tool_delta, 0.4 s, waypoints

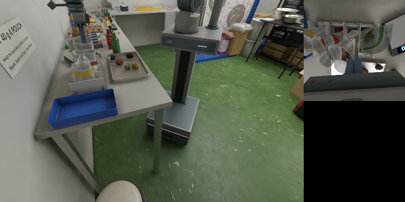R -334 227 709, -5 100 -2, -47 -1 89, 1. Base. Camera 1236, 0 66 75, 100 0 0

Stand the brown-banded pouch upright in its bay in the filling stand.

R509502499501484499502 B500500500
